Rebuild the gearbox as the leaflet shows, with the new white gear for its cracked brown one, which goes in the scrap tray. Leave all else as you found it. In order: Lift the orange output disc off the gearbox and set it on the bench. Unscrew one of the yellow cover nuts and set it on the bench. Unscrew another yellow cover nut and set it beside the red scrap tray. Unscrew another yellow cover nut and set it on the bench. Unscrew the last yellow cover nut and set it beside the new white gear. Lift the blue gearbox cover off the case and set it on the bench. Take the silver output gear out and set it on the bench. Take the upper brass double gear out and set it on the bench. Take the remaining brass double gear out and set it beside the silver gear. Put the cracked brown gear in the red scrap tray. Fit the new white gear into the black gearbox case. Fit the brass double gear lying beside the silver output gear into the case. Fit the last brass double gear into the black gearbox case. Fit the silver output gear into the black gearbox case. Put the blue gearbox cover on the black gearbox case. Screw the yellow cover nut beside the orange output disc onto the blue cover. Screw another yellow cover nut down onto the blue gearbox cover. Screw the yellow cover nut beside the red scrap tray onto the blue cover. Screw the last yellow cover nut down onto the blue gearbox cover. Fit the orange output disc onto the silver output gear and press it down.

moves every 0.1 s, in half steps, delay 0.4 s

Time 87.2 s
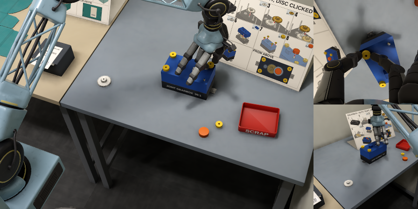C553 R529792510500600500433500425020t500479676i530626656m500522677r470626655e429674480

R501500496500404500500
R501500496500404500500
R501500496500404500500
R503500497500404500500
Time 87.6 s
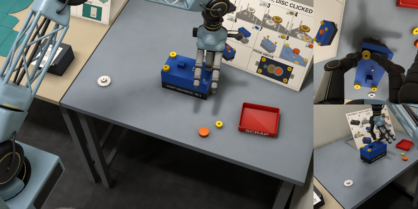C553 R529792510500600500496500400020t500479676i530626656m500522677r470626655e433670474

R503500497500404500500
R503500497500404500500
R505500497500406500500
R505500497500406500500
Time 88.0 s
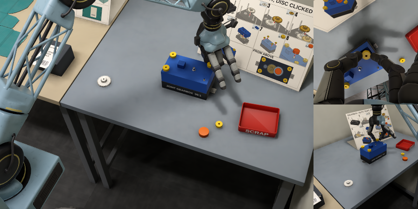C553 R529792510500600500562500422020t500479676i530626656m500522677r470626655e437666467

R504500499500404500500
R504500499500404500500
R506500499502404500500
R506500499502404500500
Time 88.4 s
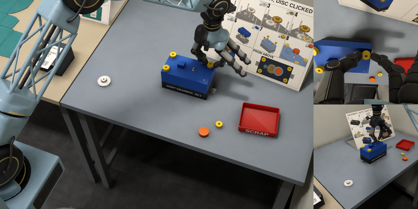C553 R529792510500600500598500480020t500479676i530626656m500522677r470626655e442664460

R504500501500404500500
R503500503500404500500
R503500503500404500500
R503500503500406500500
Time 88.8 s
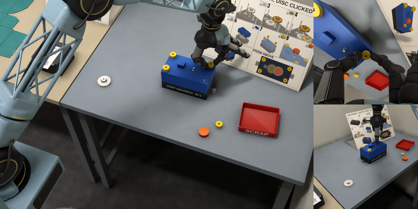C553 R529792510500600500587500549020t500479676i530626656m500522677r470626655e448662453

R501500502500406500500
R501500502502404500500
R501500502502404500500
R500500502500404500500
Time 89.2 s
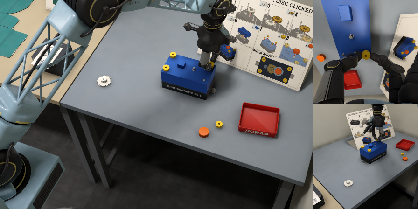C553 R529792510500600499534500594020t500479676i530626656m500522677r470626655e453662447

R500500502500404500500
R500500502500404502500
R498500501500404502500
R498502501500404500500
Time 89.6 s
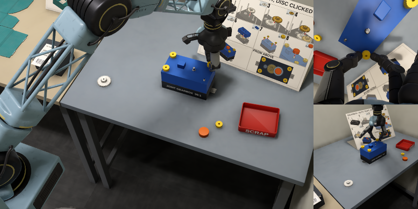C553 R529792509500600500465500594020t500479676i530626656m500522677r470626655e458663441

R498500501502404500500
R496500501500404502500
R496502499500406502500
R496502499500406500500
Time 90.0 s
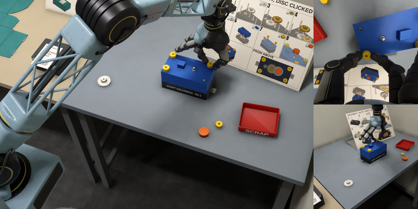C553 R529792510500600500412500548020t500479676i530626656m500522677r470626655e463665434

R496502499500404500500
R497502497500404502500
R497500497500420502500
R497502497500456500500
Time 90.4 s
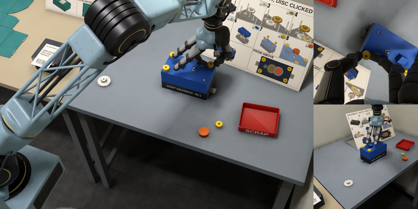C553 R529792510500600500402500480020t500479676i530626656m500522677r470626655e468667428

R497502497500486500500
hold
hold
R497500495500486500500t500500499m500495499
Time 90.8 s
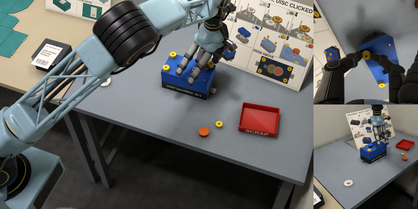C553 R529792510500600500427500432019t500479676i530626656m500522677r470626655e472670424

R497500495500474500500t500500499m500499500
R499502496500476502500t500500499m500501500
R499500498t500501500m500502500
R498500500500530500500t500501500m500502500
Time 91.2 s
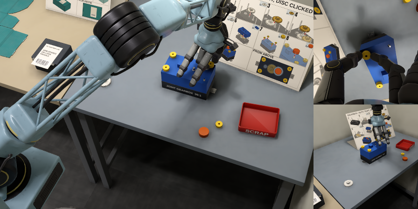C553 R529792510500600500430500429020t500479676i530626656m500522677r470626655e472670423

R498500500500570500500t500501500m500502500
R498500500500590500500t500497500m500505500
R500500500500594500500m500503500
R498500500500596500500m500501500
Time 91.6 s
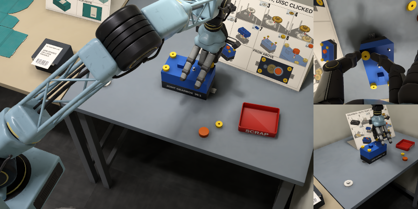C553 R529792510500600500431500427023t500476676i530626656m500523677r470626655e472670423

R500498502498594500500t500497499
R500498502498594500500t500497500i500499501m500500501r500499501
R500500500500594500500
R500500500500594500500t500498500m500501501
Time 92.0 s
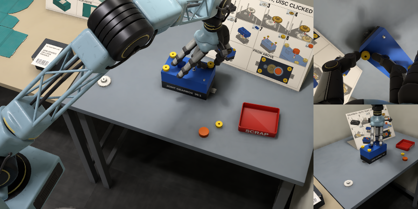C553 R529792510500600500402500478029t500474676i530626656m500526677r470626655e469668427

R500498500500594500500r500499501
R500498502500594500500
R500500500498594500500
R502500500498594500500
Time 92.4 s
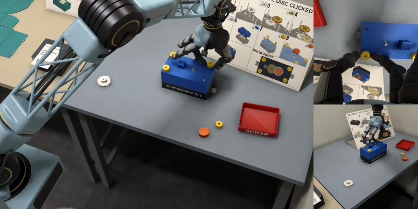C553 R529792510499600500416499555032t500471676i530625656m500526678r470626656e462664435

R500500500500594498500
R500498500500594498500
R500498500500594500500
R502500500500594500500
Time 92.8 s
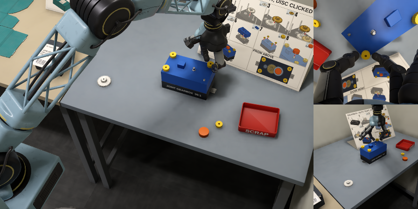C553 R529792510499600500464500593033t500471676i530625657m500527678r470625657e458663440

R500500498500594500500
R498498500500594500500
R500500500500594500500
R500500500500594500500
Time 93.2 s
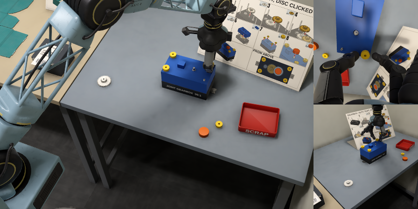C553 R529792510500600500542500591033t500471676i530625657m500527678r470625657e452662448

R500500500500594500500
R498500500498594500500
R500500500498594500500
R500500500500594500500
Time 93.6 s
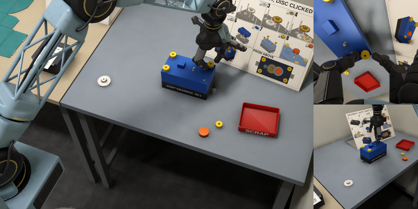C553 R530792510500600500591500542033t500471676i530625657m500527678r470625657e447663455

R500500498500594500500
R499500498500594500500
R498500500500594500500
R498500500500594500500
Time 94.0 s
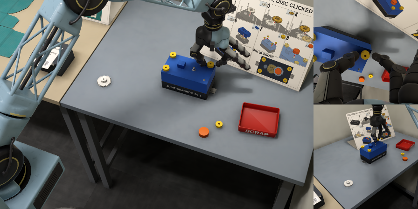C553 R529792510500600500596500472033t500471676i530625657m500527678r470625657e442664462

R500500500498594500500
R500500502498592500500
R500500502500592500500
R498500500500592500500
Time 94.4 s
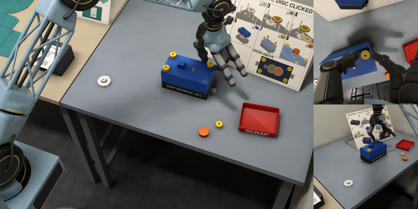C553 R529792509499600500555501416033t500471676i530625657m500527678r470625657e437667468

R498502500498590500500
R498502500498590500500
R500502500500590500500
R500502500500590500500
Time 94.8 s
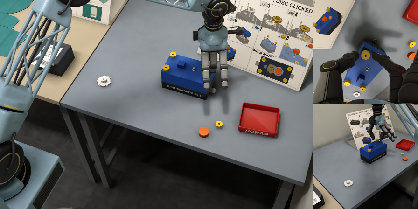C553 R529792509499600500488500401033t500471676i530625657m500527678r470625657e432670474

R500500500500590500500
R500500502498578500500
R500500500498546500500
hold
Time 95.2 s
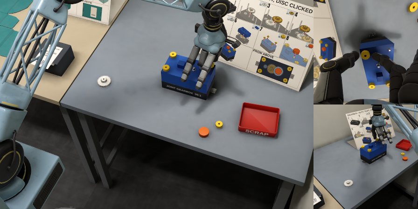C553 R529792509499600500429500430033t500471676i530625657m500527678r470625657e428674480

hold
hold
Rt500503500m500498500
Rt500506500m500496500
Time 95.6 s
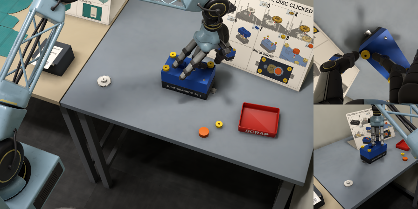C553 R529792510500600500408500461033t500471676i530625657m500527678r470625657e426677483

Rm500496500
Rt500505500m500496500
Rt500506500m500496500
Rt500500499m500496500
Rm500496500
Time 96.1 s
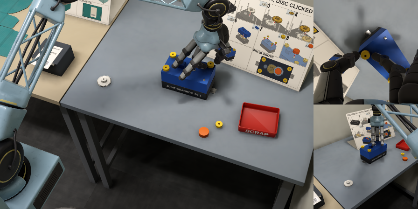C553 R529792510500600500408500461028t500474676i530625657m500524678r470625657e426677483

Rt500504499i500499501m500497499
Rt500509498i500496503m500493497r500496504
Rt500512496i500493506m500488495r500493506
Rt500512496i500493506m500487495r500493506
Ri500492506r500492506
Ri500492506r500492506
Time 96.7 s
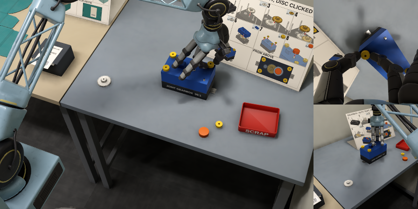C553 R529792510500600500408500461021t500476676i530625657m500520678r470625657e426677483

Ri500492506r500492506
Ri500492505r500492505
Ri500506495r500506496
Ri500506496r500506496
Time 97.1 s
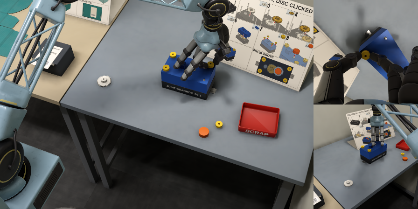C553 R529792510500600500408500461019t500477676i530616664m500520677r470616664e426677483

Ri500506496
Ri500506495r500502498
Ri500503497r500502498
Ri500506495
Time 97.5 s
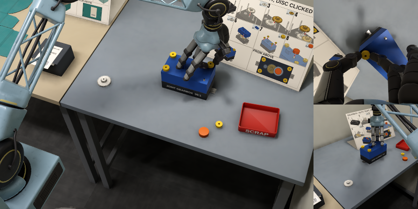C553 R529792510500600500408500461019t500477676i530609669m500520677r470610668e426677483

Ri500506495r500503498
hold
hold
hold
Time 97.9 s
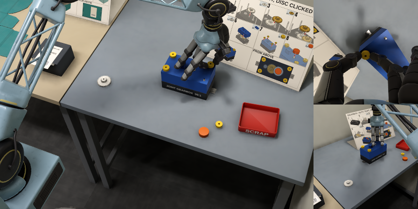C553 R529792510500600500408500461019t500477676i530619662m500520677r470615665e426677483

R500498498500462500500i500503498r500509492
R500498498500424500500
R500498498502410500500
R500498498502410500500
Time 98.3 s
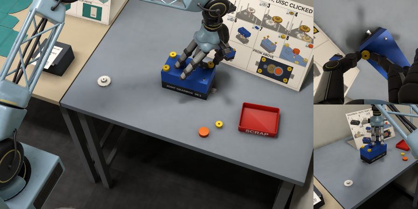C553 R529792510500600500408500461019t500477676i530624658m500520677r470617663e426677483

R500498498500408500500
R500498498500408500500
R500498498500410500500
R502498499500410500500
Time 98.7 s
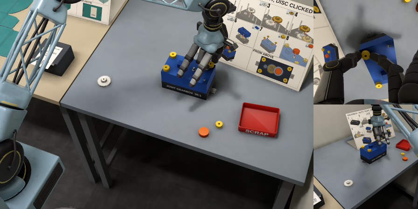C553 R529792510500600500440500420019t500477676i530625657m500520677r470626656e430673478

R502500499502408500500
R502500499502406500500
R502498499500406500500
R502498499500406500500
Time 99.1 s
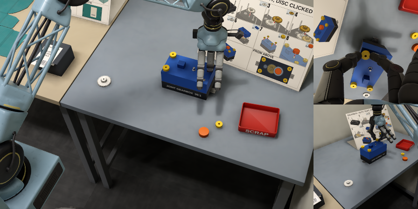C553 R529792510500600499504499400019t500477676i530625657m500520677r470626656e434669472

R502500500502406500500
R502498500502406500500
R502498500500406500500
R502500500500404500500
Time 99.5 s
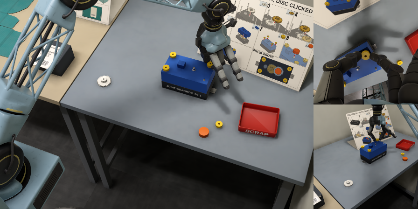C553 R529792510500600499568500427019t500478676i530625657m500520677r470626656e439666465

R502500500500404500500
R502500500502406500500
R502500500502406500500
R502498500500406500500
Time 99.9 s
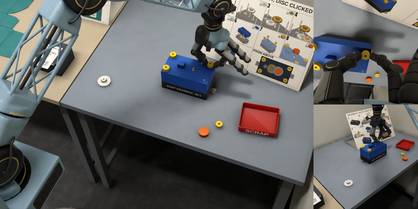C553 R529792510500600499599500489019t500477676i530625657m500520677r470626656e444664459

R502498500500406500500
R500500500500406500500
R500500500500406500500
R500500502500406502500
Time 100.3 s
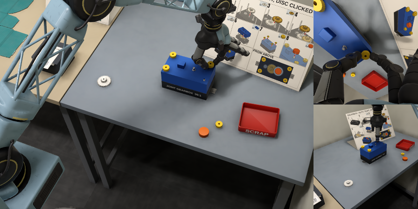C553 R529792510500600500582500557019t500477676i530625657m500520677r470626656e449662452

R500500500500406502500
R500500500500406500500
R498500500500406500500
R500500500500406502500
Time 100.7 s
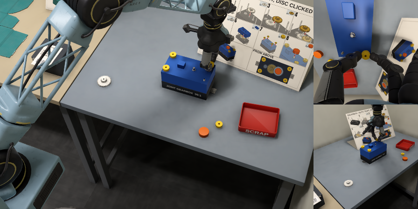C553 R529792510500600500526500597019t500478676i530625657m500520677r470626656e454662445

R500500500500406502500
R498500500500406500500
R498500500500406500500
R499500498500406500500
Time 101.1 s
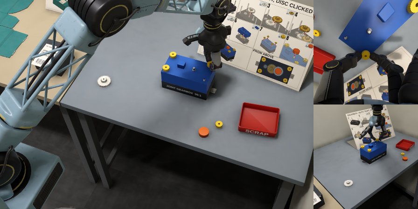C553 R529792510500600500457500590019t500478676i530625657m500520677r470626656e459663439

R500500498500406502500
R500500498500406502500
R500502498502406500500
R499500498502406500500
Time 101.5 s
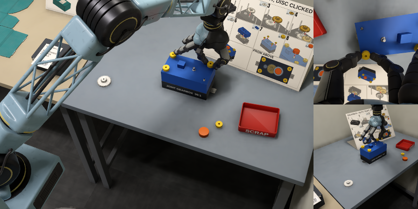C553 R529792510500600500412500548019t500478676i530625657m500520677r470626656e463665434

R499500498500406500500
R500502498500408500500
R500500498500422500500
R500500498500456500500
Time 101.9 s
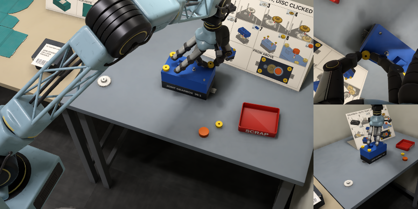C553 R529792510500600500404500471019t500478676i530625657m500520677r470626656e469668426

hold
hold
R500496498
R500488498
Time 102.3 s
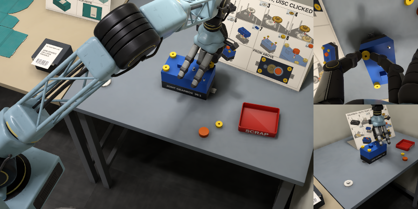C553 R529792510500600500439500421019t500478676i530625657m500520677r470626656e473671422

R500474498
R502460499500508500500e494488490
R512458494500540500500
R523466489500576502500
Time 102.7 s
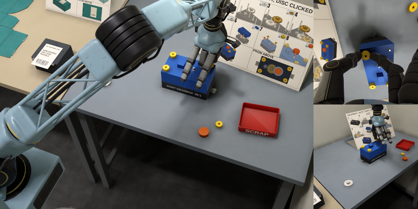C553 R529791510500600500440500420019t500478676i530625657m500520677r470626656e473671422

R532476485500596502500
R541484483500598500500
R544490479498596500500
R543494481498596500500
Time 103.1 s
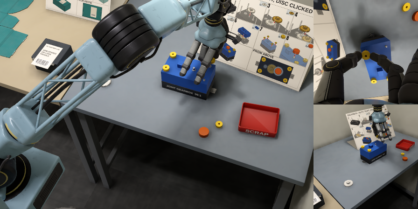C553 R531784508500600500425500433019t500478676i530625657m500520677r470626656e470667421

R543498481499598498500
R544500479500598498500
R544502479500596498500
R546506480500596500500
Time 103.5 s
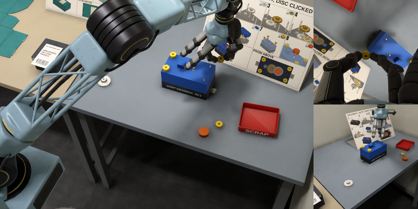C553 R538781505499600500400499491019t500478676i530625657m500520677r470626656e469666424

R543508481500596500500
R543510481500596498500
R541514481499598498500
R541516483498598500500
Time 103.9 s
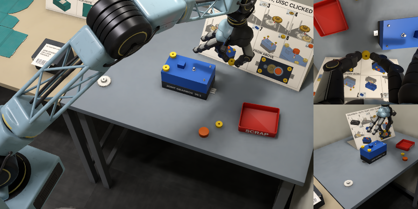C553 R549781501500600500425500567019t500478676i530625657m500520677r470626656e468669430

R541518483500596500500
R539522482500596498500
R537524482500596498500
R532528485500594498500
